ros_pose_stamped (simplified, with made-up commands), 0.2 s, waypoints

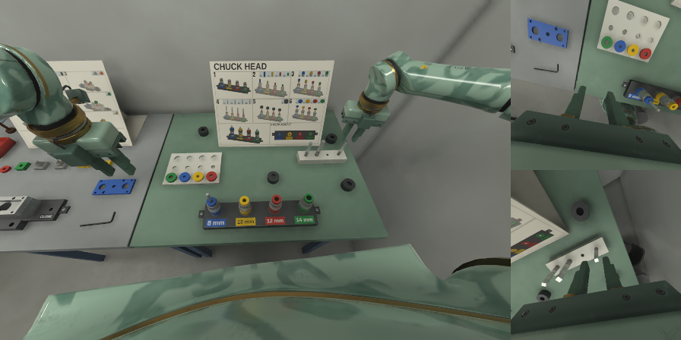R 490 -376 119, 0 0 -100, -31 -95 0, 26. L 372 275 216, 0 0 -100, -6 -100 0, 37. Base. Camera 122 -9 543, 54 -7 -84, -12 -99 0
right_pose: {position: {x: 0.4900, y: -0.3759, z: 0.1193}, orientation: {x: 0.988, y: -0.158, z: -0.002, w: 0.001}}
right_gripper: {position: 0.0257}
left_pose: {position: {x: 0.3725, y: 0.2749, z: 0.2165}, orientation: {x: 0.999, y: -0.032, z: -0.001, w: 0.001}}
left_gripper: {position: 0.0371}
base: {forward: 0.0000, left: 0.0000, turn_left: 0.000}

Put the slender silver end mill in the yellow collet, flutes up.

right_pose: {position: {x: 0.4894, y: -0.3758, z: 0.1088}, orientation: {x: 0.988, y: -0.158, z: -0.002, w: 0.001}}
left_pose: {position: {x: 0.3724, y: 0.2749, z: 0.2165}, orientation: {x: 0.999, y: -0.032, z: -0.001, w: 0.001}}
